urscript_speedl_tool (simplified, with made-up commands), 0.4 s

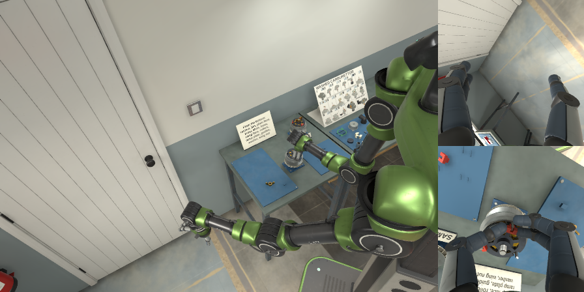R 295 1248 1067, 0 100 -2, -59 -1 -81, 10, tips 0 -15 130, 12 12 129, -12 15 131. L -296 1166 577, -43 88 20, 79 48 -38, 126, tips 0 75 145, 12 -74 147, -12 -74 147. Base. Camera 2184, -11 71 70, 99 15 0

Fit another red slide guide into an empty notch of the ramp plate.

right: speedl(in_tool([0.000, 0.000, 0.000, 0.00, 0.00, 0.00]), a=5)
right: rq_move(225)
right: set_thumb([0.000, -0.014, 0.004])
right: set_index([0.000, 0.007, -0.001])
right: set_middle([0.000, 0.020, 0.006])
left: speedl(in_tool([0.000, 0.000, 0.000, 0.00, 0.00, 0.00]), a=5)
left: rq_move(0)
left: set_thumb([0.000, 0.000, 0.000])
left: set_index([0.000, 0.000, 0.000])
left: set_middle([0.000, 0.000, 0.000])
set_base([0.000, 0.000, 0.000])
